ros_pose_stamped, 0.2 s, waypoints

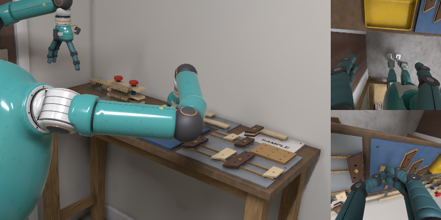R 576 -244 76, 29 33 -90, -23 93 27, 0, tips 0 -6 145, 12 8 147, -12 4 145. L 439 198 237, 0 0 -100, 0 -100 0, 126, tips 0 75 145, 12 -74 147, -12 -74 147. Base. Camera -595 -1062 640, 76 56 -34, 61 -79 5
right_pose: {position: {x: 0.5765, y: -0.2439, z: 0.0762}, orientation: {x: -0.092, y: 0.969, z: 0.156, w: 0.167}}
right_gripper: {position: 0.0000}
right_thumb: {thumb_x: 0.0000, thumb_y: -0.0064, thumb_z: 0.1453}
right_index: {index_x: 0.0115, index_y: 0.0079, index_z: 0.1468}
right_middle: {middle_x: -0.0115, middle_y: 0.0038, middle_z: 0.1454}
left_pose: {position: {x: 0.4387, y: 0.1982, z: 0.2370}, orientation: {x: -1.000, y: 0.000, z: 0.000, w: 0.002}}
left_gripper: {position: 0.1261}
left_thumb: {thumb_x: 0.0000, thumb_y: 0.0751, thumb_z: 0.1454}
left_index: {index_x: 0.0115, index_y: -0.0740, index_z: 0.1466}
left_middle: {middle_x: -0.0115, middle_y: -0.0740, middle_z: 0.1466}
base: {forward: 0.0000, left: 0.0000, turn_left: 0.000}

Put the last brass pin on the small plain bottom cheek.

right_pose: {position: {x: 0.5844, y: -0.2389, z: 0.0756}, orientation: {x: -0.061, y: 0.985, z: 0.113, w: 0.112}}
right_thumb: {thumb_x: 0.0000, thumb_y: -0.0022, thumb_z: 0.1433}
right_index: {index_x: 0.0115, index_y: 0.0012, index_z: 0.1443}
right_middle: {middle_x: -0.0115, middle_y: 0.0029, middle_z: 0.1447}
left_pose: {position: {x: 0.4386, y: 0.1980, z: 0.2369}, orientation: {x: -1.000, y: 0.000, z: 0.000, w: 0.002}}
base: {forward: 0.0001, left: 0.0000, turn_left: 0.000}
